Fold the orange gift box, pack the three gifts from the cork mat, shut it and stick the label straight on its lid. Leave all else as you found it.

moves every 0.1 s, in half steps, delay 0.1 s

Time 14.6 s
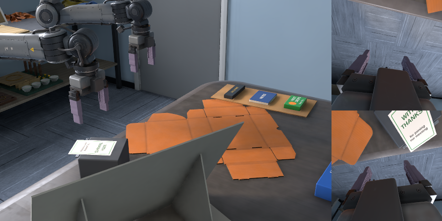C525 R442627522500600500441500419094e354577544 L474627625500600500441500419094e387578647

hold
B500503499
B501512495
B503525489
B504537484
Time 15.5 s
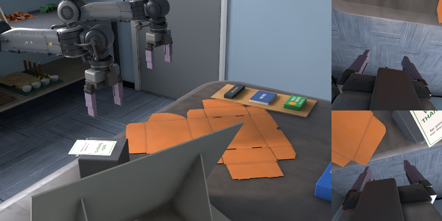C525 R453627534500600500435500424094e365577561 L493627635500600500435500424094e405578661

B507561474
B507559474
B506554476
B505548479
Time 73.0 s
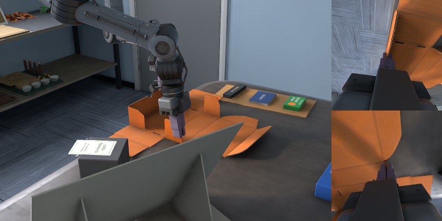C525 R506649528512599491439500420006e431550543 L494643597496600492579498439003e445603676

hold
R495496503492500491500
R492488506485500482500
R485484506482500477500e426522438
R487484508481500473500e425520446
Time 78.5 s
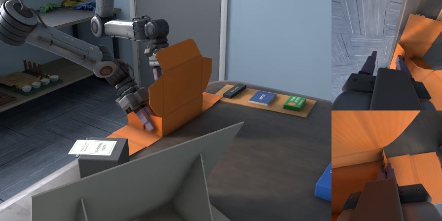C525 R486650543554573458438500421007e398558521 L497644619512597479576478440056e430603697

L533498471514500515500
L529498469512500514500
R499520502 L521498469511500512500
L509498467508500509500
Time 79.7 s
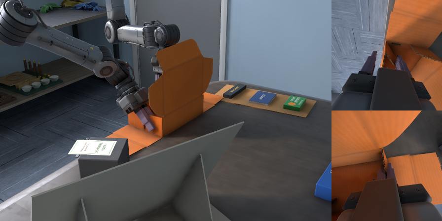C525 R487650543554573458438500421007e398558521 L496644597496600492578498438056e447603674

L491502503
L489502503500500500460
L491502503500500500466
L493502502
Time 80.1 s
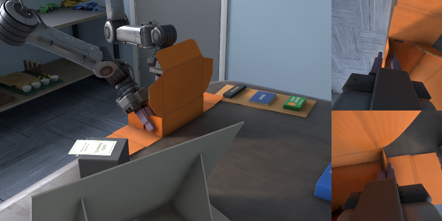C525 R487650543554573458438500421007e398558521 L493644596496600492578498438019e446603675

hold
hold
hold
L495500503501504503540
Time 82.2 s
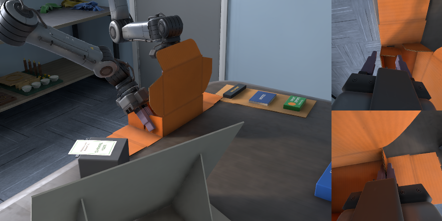C525 R487650543554574459439500421007e398558521 L503636601502600499557499418054e452602674

L532502525499530485461
L534504526497530482500
L534502526498528480500
L531504527498528480500
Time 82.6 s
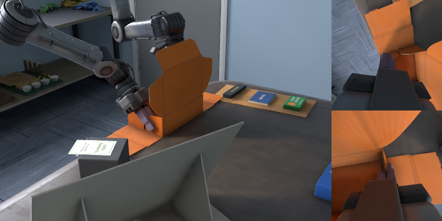C525 R487650543554574459439500421007e398558521 L510635606513599497536492407000e454603680

L532504525497530482500
L534506524497530482500
L532506523497530482500
L532506523497530482500
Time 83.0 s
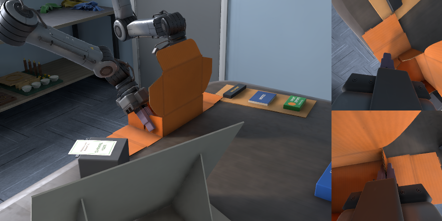C525 R487650543554574459439500421007e398558521 L518636611526596490512487402000e455603690

L532506523497528482500
L532506523496528480500
L532508523498530480500
L532510523497530482500
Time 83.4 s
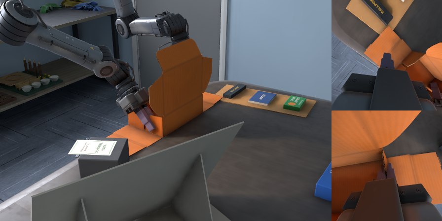C525 R487650543554574459439500421007e398558521 L525637615536591481487485402000e457602700

L531510521497530482500
L529510520497530482500
L531510521497528482500e530478558
L531510521495528482500
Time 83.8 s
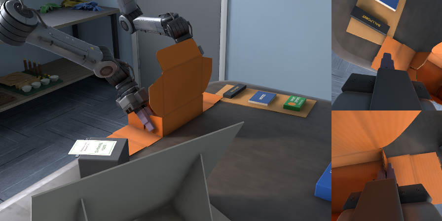C525 R487650543554574459439500421007e398558521 L533639620543585470463487408000e460600710

L531508521495530482500
L527508519497528482500
L522508518498522487500
L510504509
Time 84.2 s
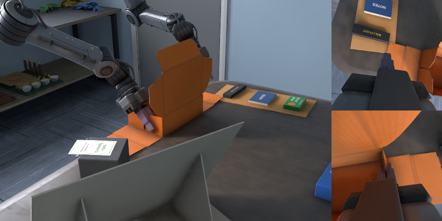C525 R487650543554574459439500421007e398558521 L540641624547578458442491419000e466594722

L501500503501502498500
hold
hold
hold
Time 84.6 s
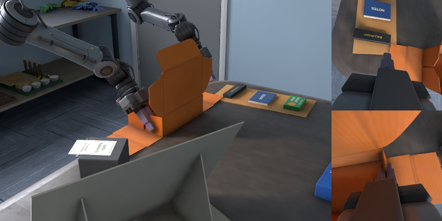C525 R487650543554574459439500421007e398558521 L541642625547577456438493422000e467593724

hold
L499502504
hold
L499502504
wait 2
R498518499504498495500 L501502504489500507500
R496518499510500489500 L504502506481500515500
R497518497513500487500 L504502508477502518500
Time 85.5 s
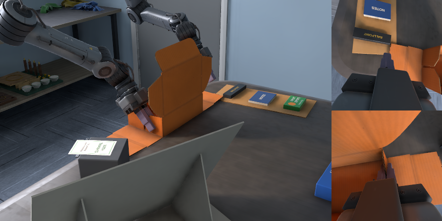C525 R487650543555573461439504421007e398558521 L542642625544576452439486422000e466593724

R497518497513498487500 L503502505477502518500
R497518497513498487500 L494506498485500514500
R495518496512500489500 L486508485491500510500
R497518497506500494500 L476508476494500504500
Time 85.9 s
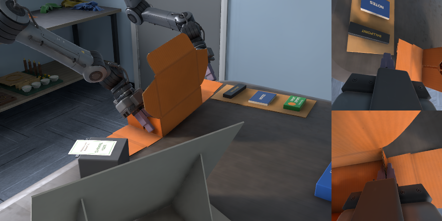C525 R486650542562572469440518422007e394555518 L541643625535573441441469426000e466593724

R498518499 L474504470497500503500
R499518502492498504500e518504508 L478500476
R501518503487498508500e527506513 L485494482
R501518504484500510500e527510515 L481490481
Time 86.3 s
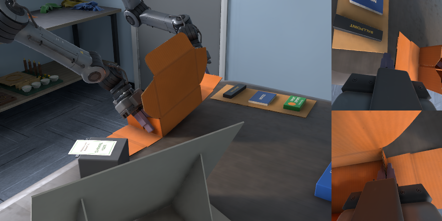C525 R486650542561572468440517422007e393555518 L537643619534572440441466427000e464595721

R501518504484500510500 L480484479
R501520504484500512500 L477472474
R501518504484500510500 L474462470500500500518
R501518504489500507500 L470454463
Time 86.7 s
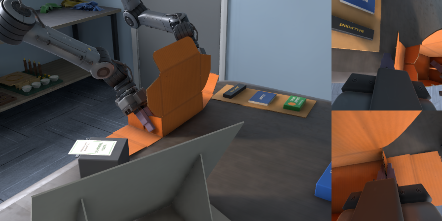C525 R487650542555573461439504421007e397557520 L532638614533572439441466427000e463596719

L464454457500500500538
R499518502 L465462459
L469474465500500500540
L471488467498500499540
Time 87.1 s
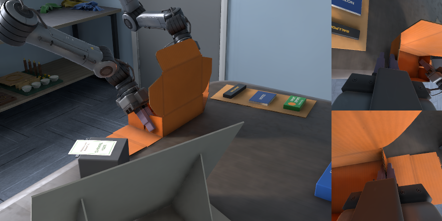C525 R487650543554574459439500421007e398558521 L525629604533572439441465427023e463598713

L469500467497500501538
L467514464497500503500
L469524465496500505500
L467532464494500506500
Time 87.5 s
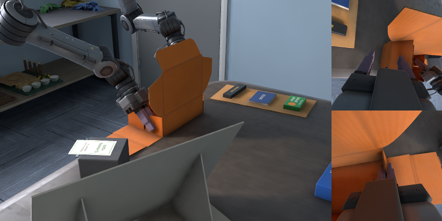C525 R487650543554574459439501421007e398558521 L519630596533571438442463427068e461600709

L467536464492502506496
R499518502498498499500 L473532472501502498500
L481524481512500489490
L490524491519500485500
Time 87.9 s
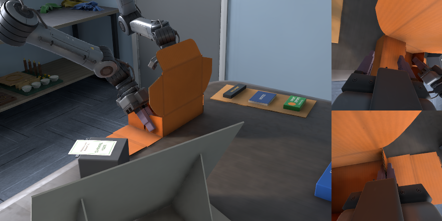C525 R487650543554574459438500421007e398558521 L513636589532571437442462428066e458601706

L496526499525500483491
L499526504525500481500
L499530504525500481487
L504530508525500481500
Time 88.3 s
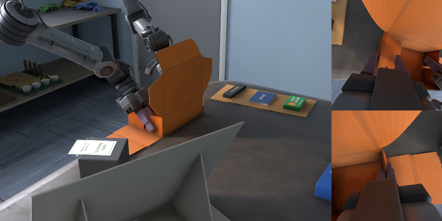C525 R487650543554574459438500421007e398558521 L513641589543575450439484423045e465600704

L503530503522502484492
L507532504
L506534500503500499497
L506528500e502500494
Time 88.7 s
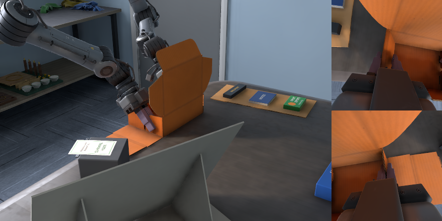C525 R487650543554574459439501421007e398558521 L515646590550577459437500422030e475597701

L506520500500500500470
L508512502506500496500
L506510508513500492500
L509510511516498488500
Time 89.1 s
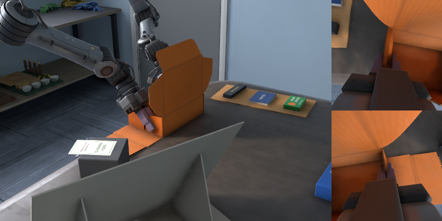C525 R487650543553574459438501421007e398558521 L516648590550576459437500422025e475597701

L510508514519498485500
L507508511
L503506505
hold
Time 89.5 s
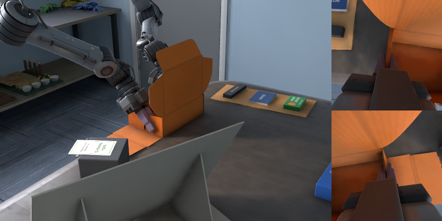C525 R487650542553574459438501421007e398558521 L517648591554576463437508423014e479595700

hold
L501512503509498497508
L503518503
L503524503
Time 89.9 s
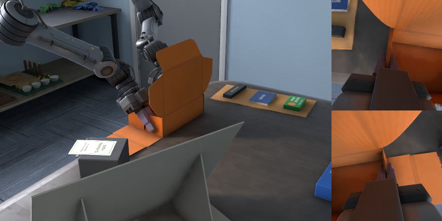C525 R487650542553574459438501421007e398558521 L517648591554576464437508423015e480595699

L503528503508498496508
L503530503
L503532503501500496508
hold
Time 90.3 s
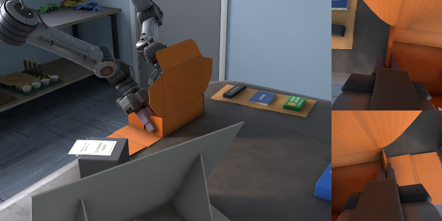C525 R487650543553574459438501421007e398558521 L517650591554577467438511422018e480595698

L505530504
hold
hold
R497510501498498499517 L504526501494500498490
R497502501500500500500 L503522499489500503500
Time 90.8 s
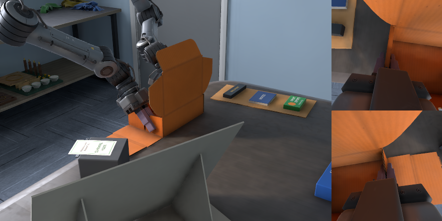C525 R487650543553574459438501421007e398558521 L517650591554578467438511423017e479595698

L501518496484500503500
R499496502 L503516499484502503492
R494474504499500497500e497486491 L503516499490502499493
R492446506497500497500e488480486 L504516499496500494493
